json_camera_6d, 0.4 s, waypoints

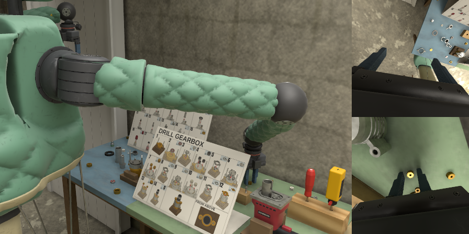R 318 275 1546, -1 95 32, 92 -11 38, 31. L -520 -301 1771, -1 95 32, 81 19 -56, 110. Base. Camera 762, 1 -95 -32
{"right": {"position": [0.318, 0.275, 1.546], "rotation": [-0.393, -0.296, 0.870, 0.919, -0.112, 0.377], "gripper": 0.031}, "left": {"position": [-0.520, -0.301, 1.771], "rotation": [0.591, -0.248, 0.768, 0.807, 0.195, -0.558], "gripper": 0.110}, "base": [0.000, 0.000, 0.000]}

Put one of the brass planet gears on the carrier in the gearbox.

{"right": {"position": [0.317, 0.274, 1.546], "rotation": [-0.393, -0.296, 0.871, 0.919, -0.113, 0.377], "gripper": 0.000}, "left": {"position": [-0.520, -0.301, 1.770], "rotation": [0.591, -0.248, 0.768, 0.807, 0.194, -0.558], "gripper": 0.110}, "base": [0.000, 0.000, 0.000]}
